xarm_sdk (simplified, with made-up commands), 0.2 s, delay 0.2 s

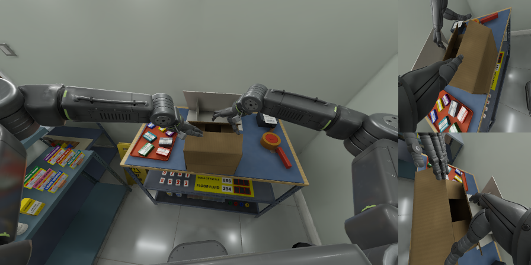R 545 -160 1137, -7 -5 -100, 80 60 -9, 81, tips 12 -31 89, 18 106 93, 3 110 91, -11 111 88, -26 106 69. L 468 15 1141, -13 16 -98, -66 72 21, 24, tips 47 -88 62, 23 -121 81, 4 -127 88, -15 -122 82, -33 -101 74. Base. Head -5 47. Camera 133 -8 1564, 68 -6 -73, -9 -100 0
right.set_servo_cartesian([544.9, -160.4, 1136.6, -174.7, -0.1, 126.8])
right.set_gripper_position(850)
right.move_thumb(12.4, -31.2, 88.8)
right.move_index(18.3, 105.8, 92.7)
right.move_middle(3.4, 110.5, 90.9)
right.move_ring(-10.6, 111.1, 87.7)
right.move_little(-26.0, 105.7, 69.1)
left.set_servo_cartesian([468.4, 14.6, 1140.9, 168.2, 0.4, -137.3])
left.set_gripper_position(252)
left.move_thumb(46.5, -87.5, 62.3)
left.move_index(22.9, -121.0, 80.9)
left.move_middle(3.7, -127.0, 87.7)
left.move_ring(-14.8, -121.8, 82.1)
left.move_little(-33.1, -101.5, 73.9)
base.move(0.0, 0.0, 0.0)
head.move(-5.2, 47.2)

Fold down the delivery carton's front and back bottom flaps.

right.set_servo_cartesian([546.9, -161.3, 1137.7, -174.5, -0.2, 126.9])
right.move_thumb(13.0, -30.6, 89.1)
right.move_index(17.3, 109.8, 89.7)
right.move_middle(3.4, 110.9, 90.4)
right.move_ring(-10.5, 111.4, 87.8)
right.move_little(-25.8, 106.0, 69.0)
left.set_servo_cartesian([469.6, 16.1, 1142.3, 167.7, 0.1, -137.2])
left.set_gripper_position(260)
left.move_thumb(46.0, -87.9, 62.4)
left.move_middle(3.7, -129.0, 85.7)
left.move_ring(-14.8, -123.5, 80.8)
left.move_little(-33.1, -102.8, 71.7)
base.move(0.0, 0.2, 0.0)
